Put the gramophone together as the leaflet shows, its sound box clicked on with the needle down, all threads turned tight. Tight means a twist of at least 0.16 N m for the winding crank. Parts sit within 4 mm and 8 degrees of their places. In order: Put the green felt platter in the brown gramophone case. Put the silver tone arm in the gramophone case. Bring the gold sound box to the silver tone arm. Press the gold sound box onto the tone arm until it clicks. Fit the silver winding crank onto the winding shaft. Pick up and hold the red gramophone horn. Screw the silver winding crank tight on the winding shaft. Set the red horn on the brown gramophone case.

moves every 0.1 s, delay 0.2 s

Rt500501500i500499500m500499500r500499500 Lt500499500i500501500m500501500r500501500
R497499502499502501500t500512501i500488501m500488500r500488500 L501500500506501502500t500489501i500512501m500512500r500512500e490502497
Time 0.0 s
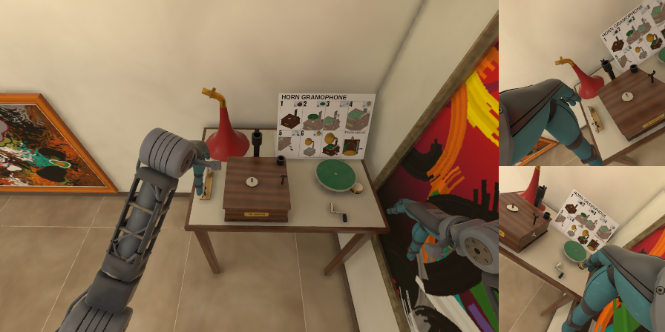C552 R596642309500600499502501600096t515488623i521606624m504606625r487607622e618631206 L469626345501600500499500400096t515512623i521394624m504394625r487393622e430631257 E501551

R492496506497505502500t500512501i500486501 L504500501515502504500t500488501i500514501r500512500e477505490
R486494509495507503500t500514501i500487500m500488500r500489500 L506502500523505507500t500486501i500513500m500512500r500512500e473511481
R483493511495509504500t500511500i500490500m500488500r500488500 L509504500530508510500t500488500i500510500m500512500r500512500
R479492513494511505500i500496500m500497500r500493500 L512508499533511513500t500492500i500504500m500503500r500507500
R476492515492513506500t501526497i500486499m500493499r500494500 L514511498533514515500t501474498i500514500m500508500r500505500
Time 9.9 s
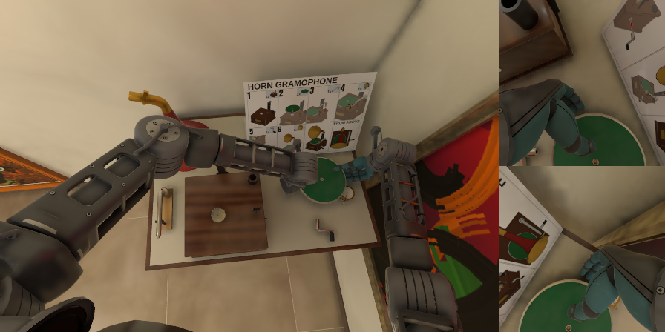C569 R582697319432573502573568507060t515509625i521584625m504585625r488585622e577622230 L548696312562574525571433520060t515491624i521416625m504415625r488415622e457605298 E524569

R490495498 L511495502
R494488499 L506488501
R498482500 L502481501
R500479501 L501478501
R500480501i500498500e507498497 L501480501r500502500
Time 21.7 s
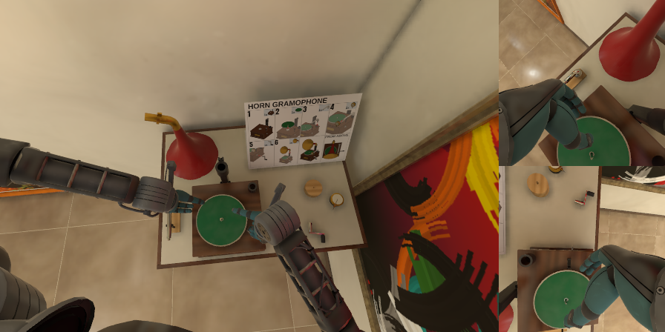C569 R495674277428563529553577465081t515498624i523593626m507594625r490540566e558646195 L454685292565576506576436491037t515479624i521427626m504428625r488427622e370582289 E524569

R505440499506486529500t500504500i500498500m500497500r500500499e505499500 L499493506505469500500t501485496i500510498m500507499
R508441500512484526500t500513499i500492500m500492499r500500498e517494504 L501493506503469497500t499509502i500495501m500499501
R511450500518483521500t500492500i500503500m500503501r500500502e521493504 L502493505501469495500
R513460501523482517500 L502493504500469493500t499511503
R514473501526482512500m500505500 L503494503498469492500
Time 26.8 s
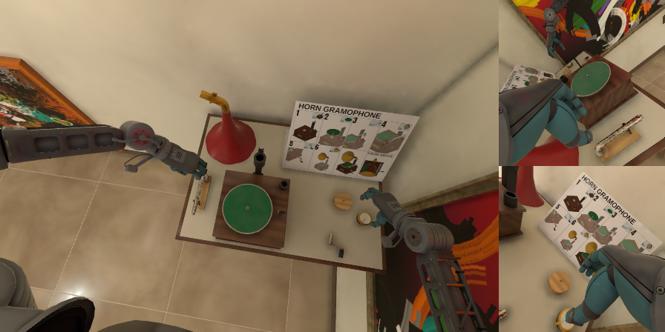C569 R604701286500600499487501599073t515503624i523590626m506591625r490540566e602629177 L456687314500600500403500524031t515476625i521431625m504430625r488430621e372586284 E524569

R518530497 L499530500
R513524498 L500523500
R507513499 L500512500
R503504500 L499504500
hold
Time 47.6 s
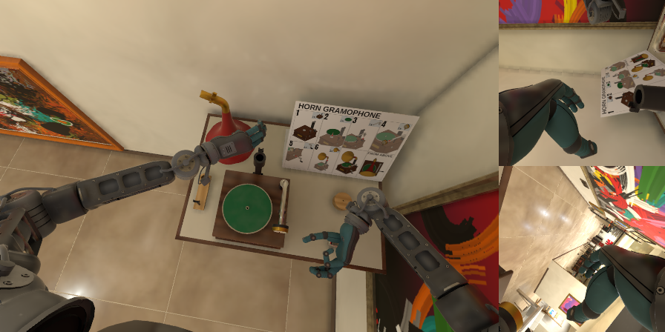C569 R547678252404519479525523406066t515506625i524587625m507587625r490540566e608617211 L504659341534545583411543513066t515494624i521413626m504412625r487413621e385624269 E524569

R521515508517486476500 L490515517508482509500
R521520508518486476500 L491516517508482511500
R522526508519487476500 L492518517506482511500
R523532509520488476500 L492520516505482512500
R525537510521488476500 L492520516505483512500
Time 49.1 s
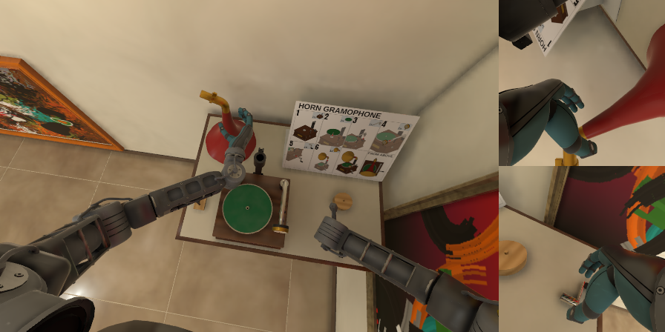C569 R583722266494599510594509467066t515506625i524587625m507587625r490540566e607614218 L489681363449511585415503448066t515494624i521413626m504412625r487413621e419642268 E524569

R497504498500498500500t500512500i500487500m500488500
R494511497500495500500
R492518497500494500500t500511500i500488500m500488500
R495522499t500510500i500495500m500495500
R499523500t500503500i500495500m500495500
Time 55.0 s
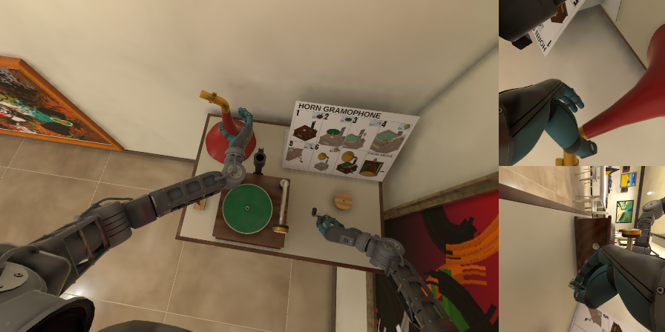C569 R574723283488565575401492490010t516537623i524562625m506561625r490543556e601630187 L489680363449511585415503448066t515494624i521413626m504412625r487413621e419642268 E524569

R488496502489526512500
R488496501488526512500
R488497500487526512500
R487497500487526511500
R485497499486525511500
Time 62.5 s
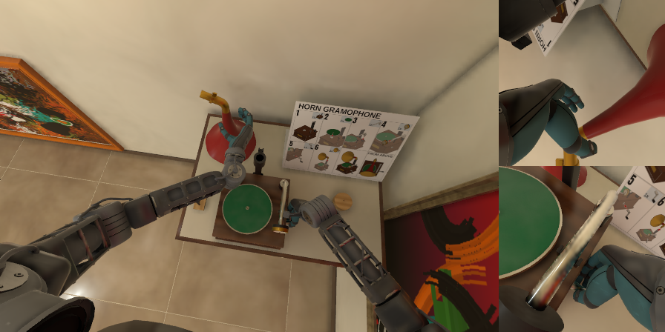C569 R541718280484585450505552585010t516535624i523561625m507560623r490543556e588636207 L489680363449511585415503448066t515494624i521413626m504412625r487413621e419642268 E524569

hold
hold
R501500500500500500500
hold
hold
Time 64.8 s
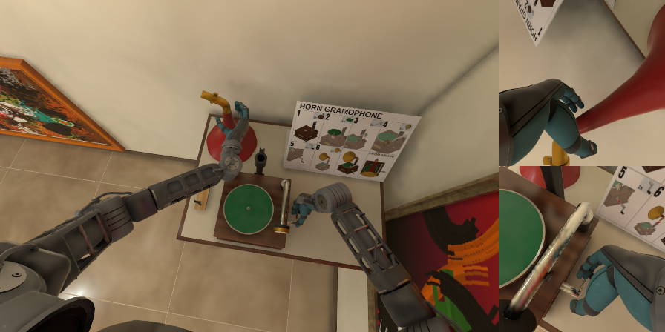C569 R548712282464577446507559580045t515519624i524574626m515585627r490540566e593634205 L483682374448511585415504448066t515494624i521413626m504412625r487413621e420640272 E524569

R548498487502531513500m490489498 L490503523
R529499488501531514500m492490497 L489503519
R512499489501529513500m493491497 L493502512
R501500489500527512500m494491497e499501468
R483500495501522512500m501499501
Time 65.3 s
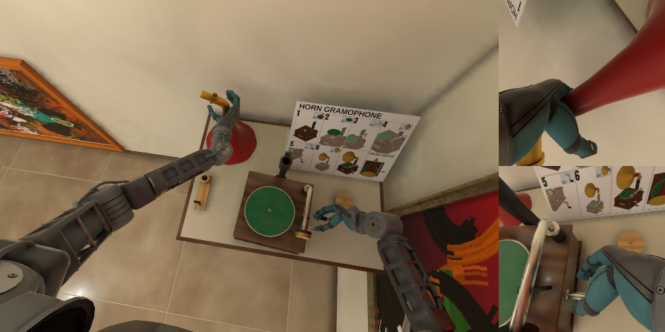C569 R565711277425562479531562572040t515519624i524574626m504573624r490540566e598633184 L477683385448511585415504448066t515494624i521413626m504412625r487413621e420637277 E524569

R481501498502517510500m503502502
R488500500501510505500m503503501
R495500499500504502500
hold
hold
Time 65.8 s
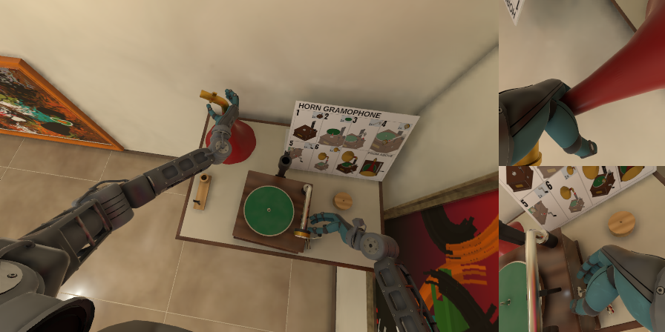C569 R557710277414551501540566564040t515519624i524574626m506574625r490540566e595634176 L477683385448511585415504448066t515494624i521413626m504412625r487413621e420637277 E524569

hold
hold
hold
Lt499508500i500509500m500509500r500509500
Li501514501m500513502r499514501
Li501519498m500517498r499520497
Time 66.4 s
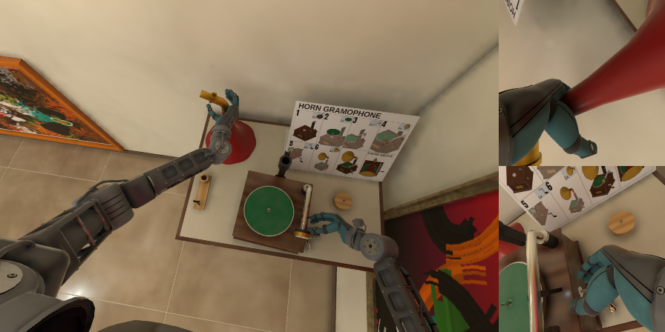C569 R557710276414550501539566564040t515519624i524574626m506574625r490540566e595635176 L477683385448511585415504448066t515494624i521414626m504413625r487413621e420637277 E524569

Li501520496m501519494r500519495
Li500520495m501519493r501519494
Li499519492m501517491r502517492
Li498518491m500516490r502516491
Li498517490m500515489r502515490
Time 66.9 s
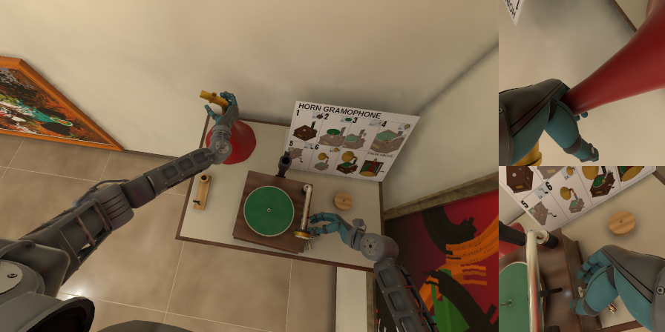C569 R557710276414550501539566564040t515519624i524574626m506574625r490540566e595635176 L477683385448511585415504448047t514502624i522441622m505438620r487440617e420637277 E524569

Li498514489m501514488r502514488
Li499509491m500512487r502512487
Li499505493m500511486r502511487
Li499503493m500509485r501509486
Ri500501500 Li500502494m500507486r501508486
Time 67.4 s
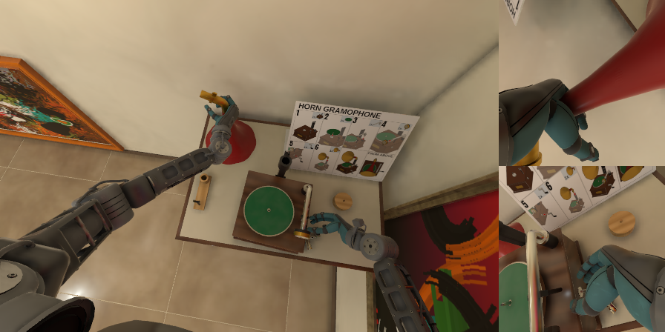C569 R557710276414550501539566564040t515519624i524574626m506574625r490540566e595635176 L477683385448511585415504448022t514502624i519467606m505463602r490465599e420637277 E524569

Rt515508501i501510500m500505502r500500502 Li500502494m500503489r501505488
Rt540526493i502533495m500525504r500499516 Li500501494m500500492r500502490
Rt550546478i502551484m499550497r497525547 Li500501494m500498494r500499493
Rt535560462i502553474m498563482r493576546 Li500500494m500498494r500498494
Rt501561455i501534478m498551473r493597515 Li500500494m500497494r500498495
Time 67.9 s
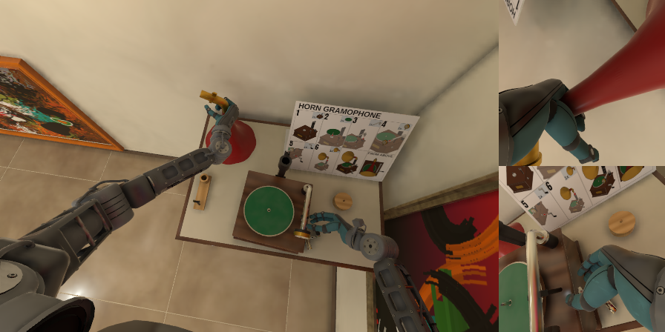C569 R557710276414550501539566564045t545535622i525597624m506592629r490539578e595635176 L477683385448511585415504448016t514502624i519471595m505472581r492476577e420637277 E524569

Rt488539470r496577482 Li500500494m500497495r500498495
Rt488516488i500505495m500507494r500526486 Li500499494m500497495r499497495
Rt494503500i500498502m500491509r500505496 Li500499494m500497495r499497495
Rt495493509i501489510m500446524r501473516 Li500499494m501496495r499497495
Rt489486515i502476519m500402500r505422509 Li500498495m501496496r500496496
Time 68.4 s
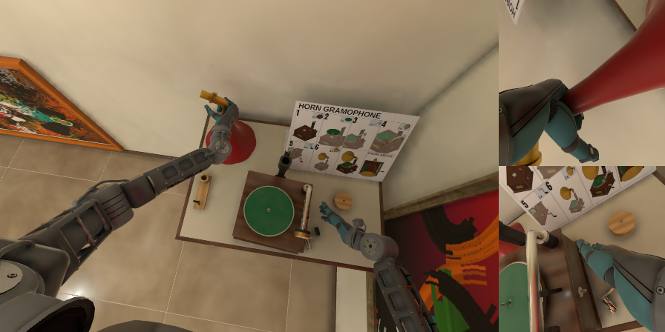C569 R557710276414550501539566564031t560601575i527642599m504652603r483640603e595635176 L477683385448511585415504448018t514502624i519470586m505468573r491472569e420637277 E524569

Rt481480516i502473518m501407455r507403468 Li500498495m501496496r500496496
Rt481484511m502449439r505433442 Li500498495m500496495r500496496
Rt486493503m501488462r502480450 Li501498495r500496496
Rt493497500i500497501 Li501498495m500497494r500496495
Rt498497501m500500495r500501493 Li501497495m500497493
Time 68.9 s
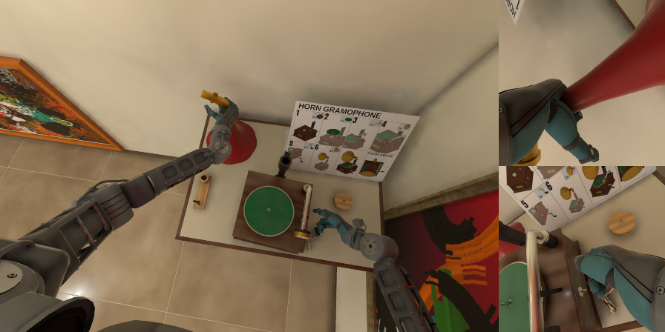C569 R557710276414550501539566564000t539583594i529613620m506540579r490537581e595635176 L477683385449511585415504448021t514502624i519468576m506465570r491467564e420637277 E524569

Li500497495m500498493r499497495
R500501500500500501500t500498500
R500502499501500505500 Li500497495m500497493
R500502498502500508500 Lm500497494r499496496
R500502496501500509500 Lr500496497
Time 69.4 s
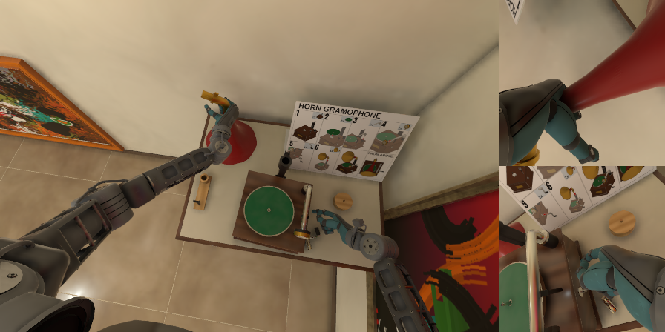C569 R557710276413550501539567564000t533578595i529610621m506540564r490537559e595635176 L477683385449512585415505448022t514502624i519465572m505465568r490467562e419637277 E524569

R499502497501500509500 Lm500496495r500495497
R500502497502500509500 Lm501496496r500495498
R500502497502500508500
R500503497501500508500
R499503497501500509500
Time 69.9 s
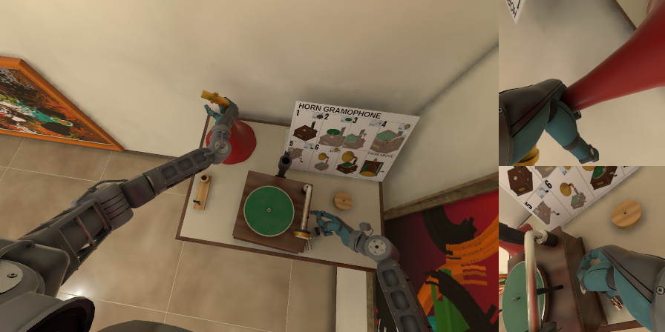C569 R557711275406535502528570566000t533578594i529610621m506540564r490537559e593637176 L476683385449512585415505448022t514502624i519465572m505464568r491467562e419637277 E524569

R498502496501500509500
R497501498501500508500
R493501500
R489500502501500501500
R485500503
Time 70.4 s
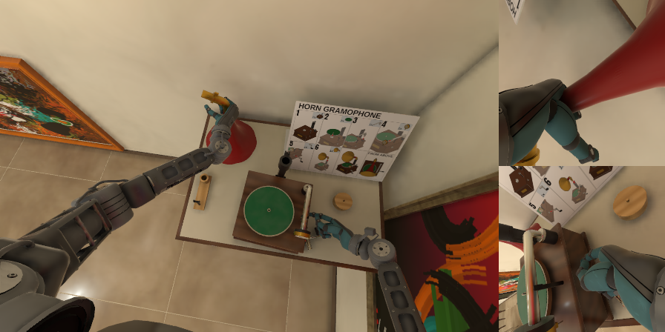C569 R555711274402520503517572567000t533578594i529610621m506540564r490537559e589639177 L476683385449512585415505448023t514502624i519465572m506464569r491466563e420637277 E524569

R482500504i500499501
R475501506
R470501506e495504507
R466501506i503495502
R462501507i503494503
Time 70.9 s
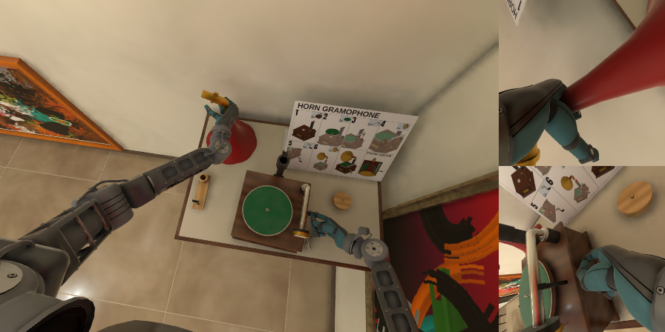C569 R552712275402521506520571567000t533578594i526614620m506540564r490537559e586640177 L477683385449512585415505448023t514502624i519465572m506464569r491466563e419637277 E524569

R458500507i504489505
R456500508i506486507
R452501508500492507500t500499502i507483508
R450501508i508480509
R453501506500491508500i509478510
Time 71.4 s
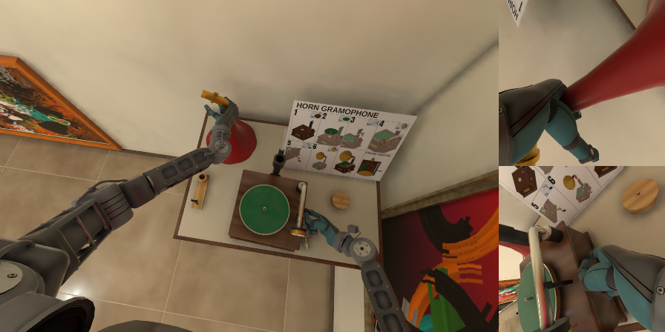C568 R543709280404525510525571566000t532580591i523625614m506540564r490537559e582638179 L474681387449512585415505448023t514502624i519465572m506464569r491466563e416635279 E524569

Ri509476511
Ri508474511
Rt500494508i508471512
Rt500493508i507469512
Rt500493509i506467512
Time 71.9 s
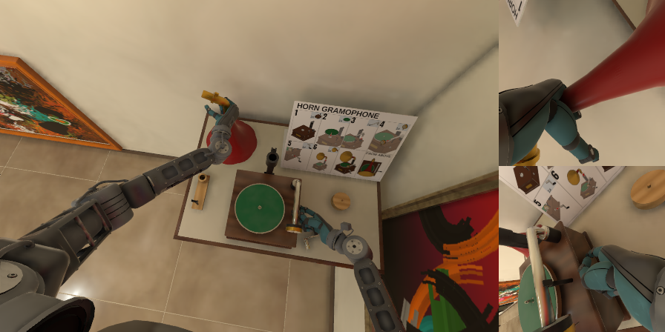C568 R538709282404524511525571566000t533583589i527626613m506540564r490537559e580639180 L474681387449512585415505448023t514502624i519465572m506464569r491466563e416635279 E524569

Rt500492509i505465513
Rt500491510i504463512
Ri503462512
Rt500492508i502461512
Ri501460511
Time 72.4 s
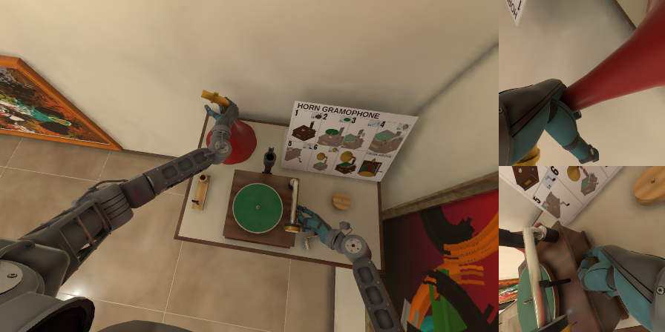C569 R541713280403523510524572565000t533579594i531624614m506540564r490537559e583642178 L477683385449512585415505448023t514502624i519465572m506464569r491466563e419637277 E524569

Rt500495504
hold
Ri500462510
Ri500462509
Rt500502498i499462509
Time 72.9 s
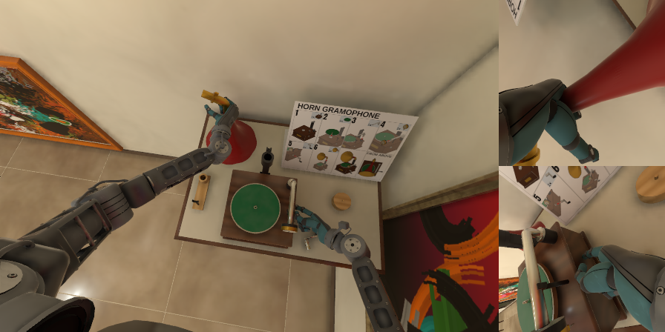C569 R539713280403522509523572565000t533573600i532619617m506540564r490537559e583642179 L477683385449512585415505448023t514502624i519465572m506464569r491466563e419637277 E524569

Rt500505495
Rt500506495
Ri498465507
Rt500502498i498465507
Ri497466506
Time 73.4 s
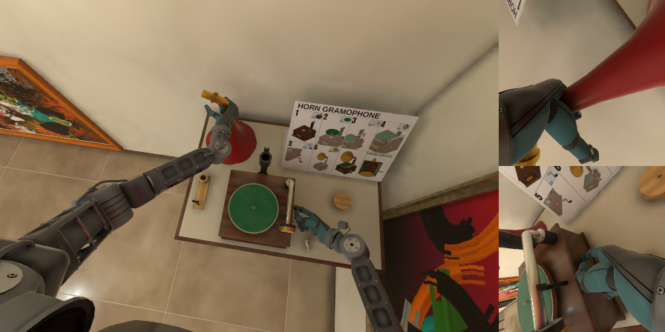C569 R539712280403522508522572566000t533576596i532614619m506540564r490537559e583642179 L477683385449512585415505448023t514502624i519465572m506464569r491466563e419637277 E524569

Ri497467506
Ri497468505
Ri497469505
hold
Ri497472504
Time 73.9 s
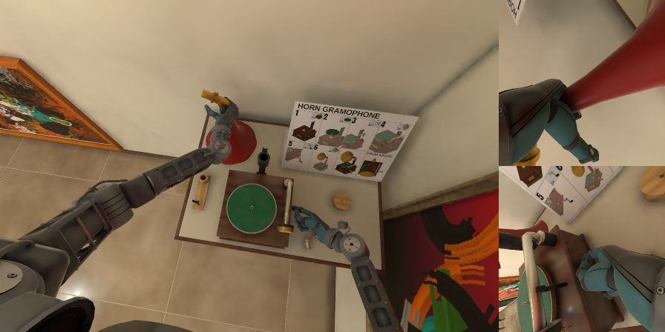C569 R538712280403522508521572566000t532578594i531607622m506540564r490537559e583642179 L477683385449512585415505448023t514502624i519465572m506464569r491466563e419637277 E524569

Ri497474504
hold
hold
hold
hold
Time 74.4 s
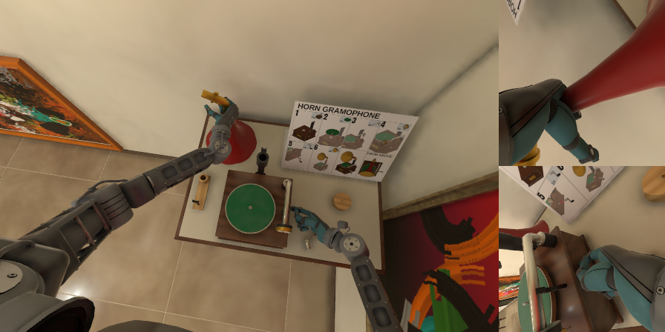C569 R538712280403521508521572567000t532578594i529603624m506540564r490537559e583642179 L477683385449512585415505448023t514502624i519465572m506464569r491466563e419637277 E524569

Ri498479503
Ri498482502
Ri498484502
Ri499487502
hold
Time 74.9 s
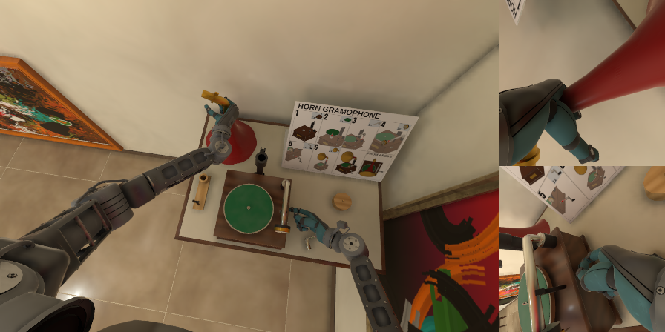C569 R537712280402521507520572567000t532578594i528598625m506540564r490537559e583642180 L477683385449512585415505448023t514502624i519465572m506464569r491466563e419637277 E524569

Ri499490501
Ri499493501
Ri500494501
Ri500496500
Ri500498500
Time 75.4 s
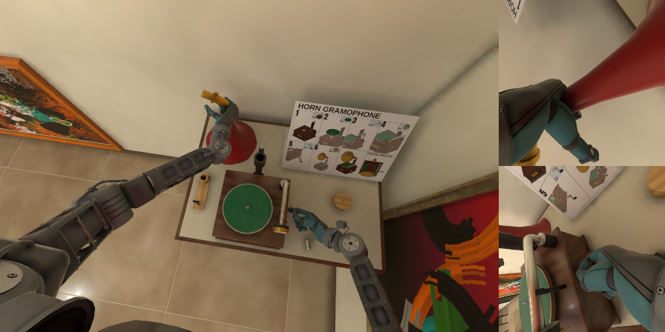C569 R536712280402520506519572567000t532578594i527596625m506540564r490537559e582643180 L477683385449512585415505448023t514502624i519465572m506464569r491466563e419637277 E524569

Ri500499500
Ri500501500
Ri500502500
Ri500503499
Ri500505499
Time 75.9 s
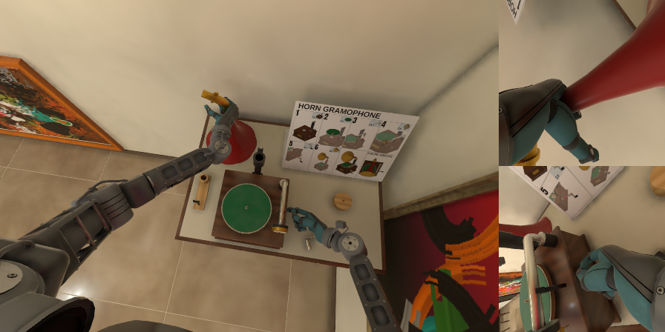C569 R536711280402519505518572567000t532578594i528598625m506540564r490537559e582643180 L477683385449512585415505448023t514502624i519465572m506464569r491466563e419637277 E524569

R499499498i500505499
R511493494i500506499
R523489490i501507497
R529487488i501505498
R523489490
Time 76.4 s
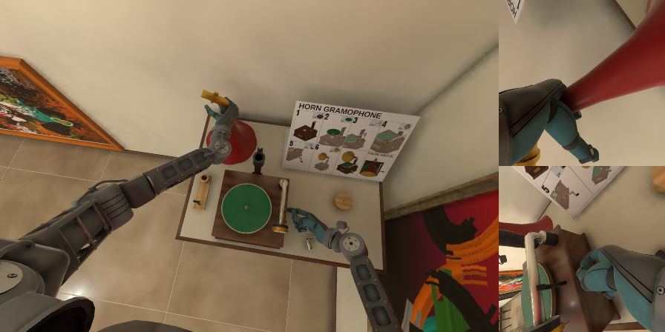C569 R536710278402518504516572568000t532578594i528605623m506540564r490537559e583642179 L476683385449512585415505448023t514502624i519465572m506464569r491466563e419637277 E524569

R512494494i500501500
hold
R500500500
hold
Rt500499501
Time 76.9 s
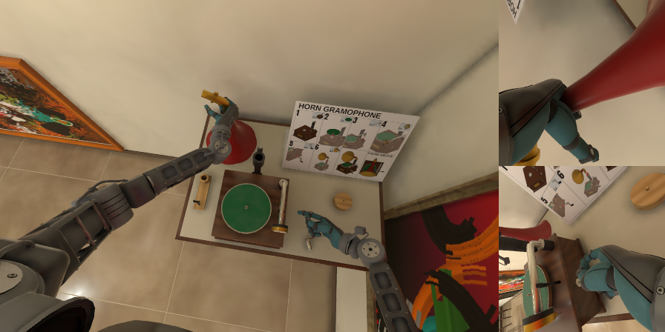C569 R546706274402518503516572568000t532578594i529610621m506540564r490537559e588639175 L477683385449512585415505448023t514502624i519465572m506464569r491466563e419637277 E524569

Rt500490511i499499501m500499507
Rt496467526i497498502m499502528r500501502
Rt489433530i496496502m500527553r500502504
Rt486428518i496496502m501559551r500501504
Rt486443502m501557529r500501505
Rm501540506r500501504
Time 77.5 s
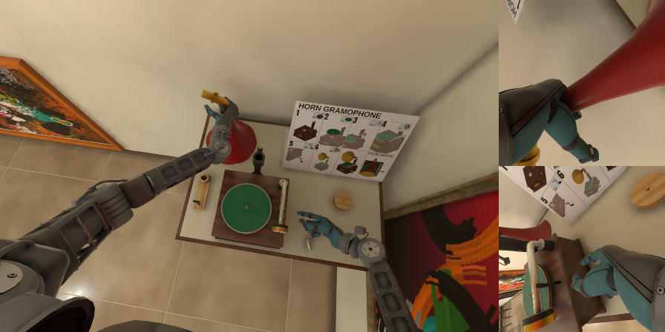C569 R546706274402518503516572568035t526530626i525607623m505552609r490539562e588639175 L477683385449512585415505448023t514502624i519465572m506464569r491466563e419637277 E524569

Rm500517499
Rr500501501
hold
R501500500501498499500t500512501i500492501m500491500
R502502499506492498500t500516501i500488501m500487500
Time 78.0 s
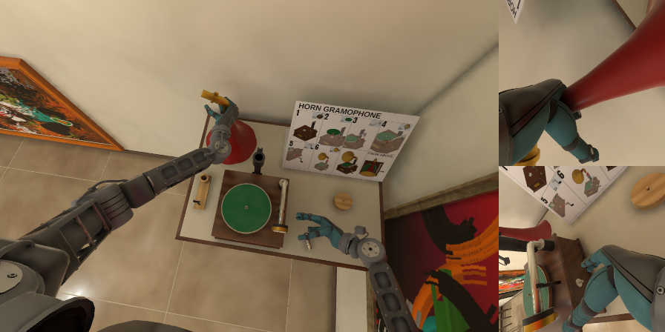C569 R546706274402518503516572568096t515488623i524606624m506606625r490540566e588639175 L477683385449512585415505448023t514502624i519465572m506464569r491466563e419637277 E524569

R503504499511486497500t500514500i500487500m500487500
R504505499515481496500t500512500i500489500m500487500
R505505499518477496500t500507500i500489500m500488500
R505505498520475495500t500510500i500496500m500497500
R504505498521474495500t500502500i500499500m500499500
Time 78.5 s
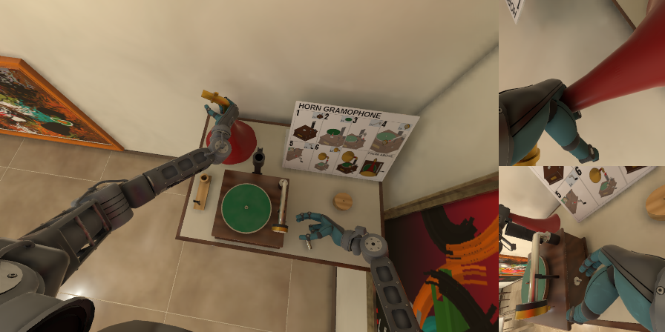C569 R547708273403523488504561579069t515506624i524590625m506590625r490540566e588640180 L476683385449512585415505448023t514502624i519465572m506464569r491466563e419637277 E524569

R504506497521474494500t500509500i500495500m500495500r500500499
R504506497520474494500t500499500i500499500m500499500r501500500
R504505496520474494500i500498500m500498500r500500501
R504505496520474495500r500500501
R503505496520474495500
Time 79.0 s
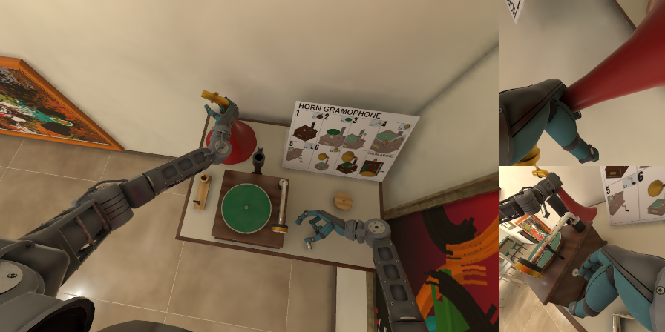C569 R550711271420542457467529590051t515516624i524582625m506582625r490540566e586640194 L477683385449512585415505448023t514502624i519465572m506464569r491466563e419637277 E524569

R503505496521474494500
R503505495521474494500
R502505494520475495500
R502504495520475495500e505495506
R503505494520474494500e507495502
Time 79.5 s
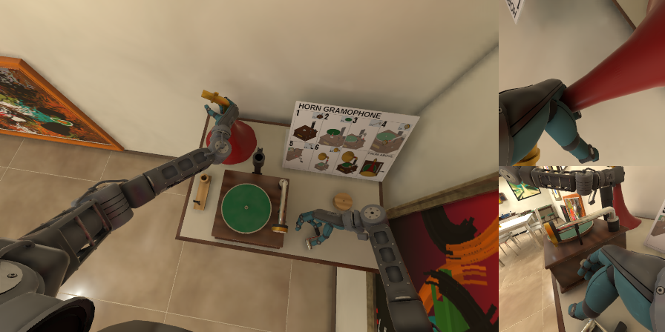C569 R553715268450568446428502569055t515512624i524582625m506582625r490540567e586638203 L477683385449512585415505448023t514502624i519465572m506464569r491466563e419637277 E524569

R504505493520474494500
R503506492520474495500
R504506492520475495500
R504506493520475495500
R504506492518477495500
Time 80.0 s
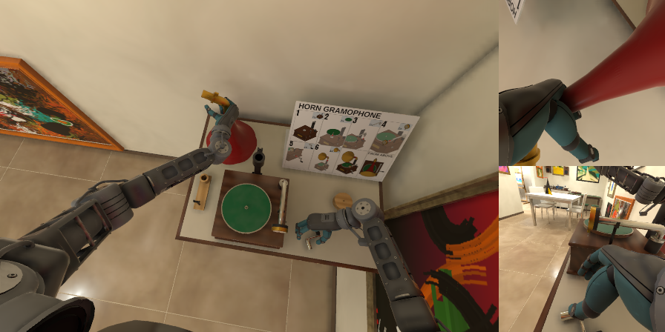C569 R556719265482590460404492526055t515512624i524582625m506582625r490540567e589636203 L477683385449512585415505448023t514502624i519465572m506464569r491466563e419637277 E524569

R503505493516479496500
R503504494513483497500
R502503496510488498500
R501502498505494499500
R500500500501498499500
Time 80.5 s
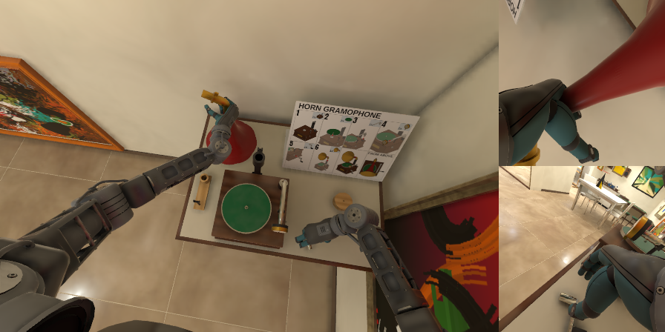C569 R559722263501599490402499481055t515512624i524582625m506582625r490540567e593635197 L477683385449512585415505448023t514502624i519465572m506464569r491466563e419637277 E524569

hold
R500500500500500500500
hold
R500503499t500505500i500495500m500495500
R501511499500501500500
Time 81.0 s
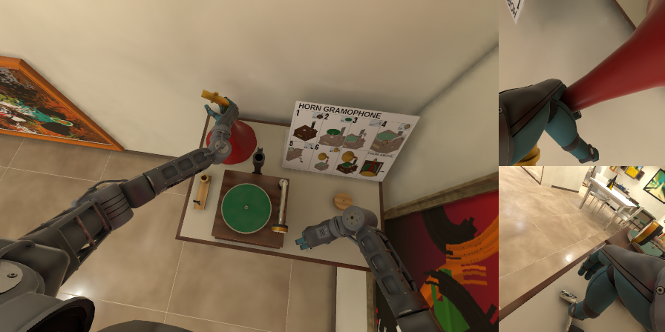C569 R559722262502600493403500477055t515512624i524582625m506582625r490540567e593635197 L477683385449512585415505448023t514502624i519465572m506464569r491466563e419637277 E524569

R501519499t500505500i500495500m500495500
R500522499t500504500i500495500m500495500
R501521500t500504500i500495500
R501516500t500501500i500499500m501500500r500500499
R500511500500501500500t501511498i500494499m500495499r500500498
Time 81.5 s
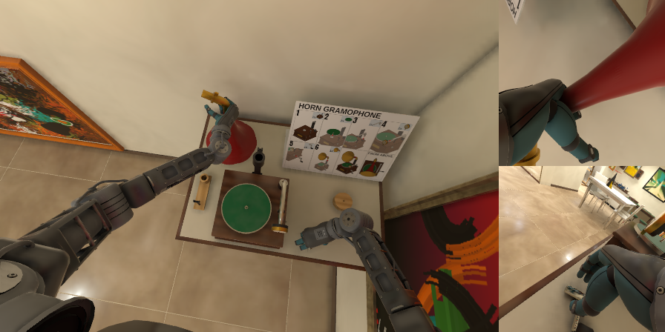C569 R559732262502600492402500478040t515519624i524574625m506574625r490540567e589637200 L477683385449512585415505448023t514502624i519465572m506464569r491466563e419637277 E524569

R500506499t500501500i500499500m500499500r500500499
Rt501511498i499494499m500494499r500500499
Rt499497501i500502500m500501501r500500501
hold
Rt499501501i501497501m500497501
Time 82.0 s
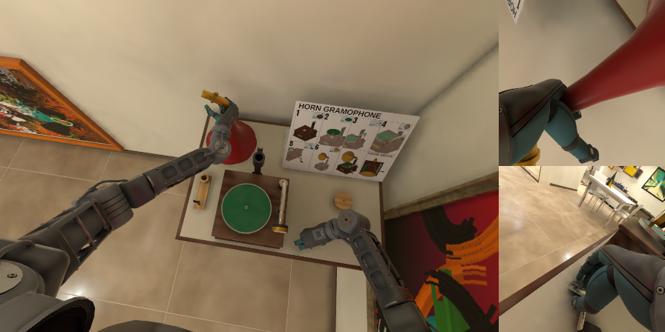C569 R559734262501600492402500479028t516527623i523569625m506570624r490540565e588638201 L477683385449512585415505448023t514502624i519465572m506464569r491466563e419637277 E524569

Ri500497500
Rt500505500i500495500m500496501
R502502500t500505500i500495500m500495500
Rt500504500m500495500
Rt500504500i500495500m500495500
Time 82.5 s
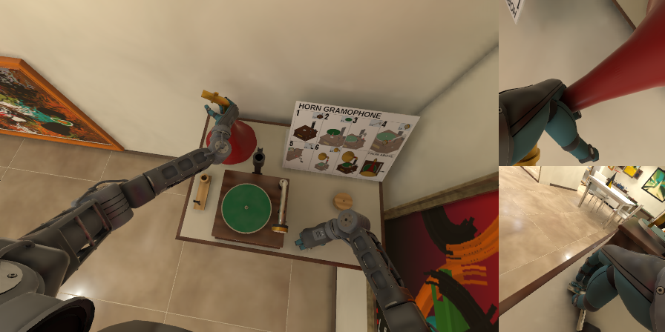C569 R558734262501600492402499479024t515528624i524567625m507569625r490540566e588638201 L477683385449512585415505448023t514502624i519465572m506464569r491466563e419637277 E524569

Rt500504500i500495500m500495500
R502502499t500504500i500495500m499495500
Rt500499500i500499500m499495500
Rt500499500m500495500
Rm500495500
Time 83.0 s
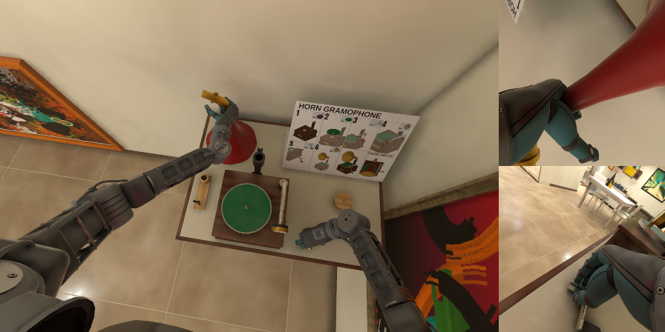C569 R558734262501600492402499479015t515533625i524561626m506564625r490540566e588638201 L477683385449512585415505448023t514502624i519465572m506464569r491466563e419637277 E524569

Rm500495500
Rm500495500
Rm500494500
hold
Rt501508498i499496499m499497498r500500499
R504503499500500499500t501517495i499492498m499494497r500500497
Rt502523491i498489496m499491495
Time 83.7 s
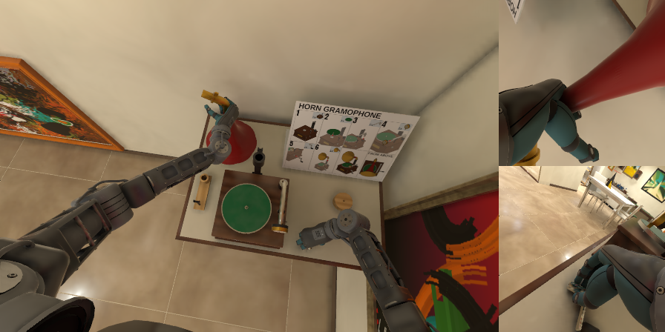C569 R558734262501600493402499479014t515531625i524561626m507560626r490540566e588638201 L476683385449512585415505448023t514502624i519465572m506464569r491466563e419637277 E524569

R502502499t502521492m499490496r500500497
Ri498489496m499489496r500500497
Rr500500497
Rr500500497
hold
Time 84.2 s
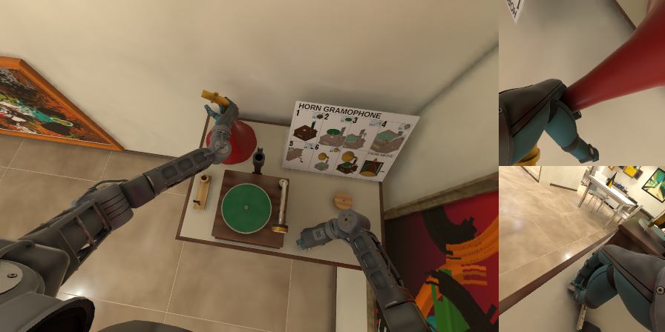C569 R558734262501600493402499479010t515534624i524560625m506560625r490540562e588638201 L477683385449512585415505448023t514502624i519465572m506464569r491466563e419637277 E524569

Rr500501497
hold
hold
R501487500500503499500i498489496r500501499
R500475501500507499500
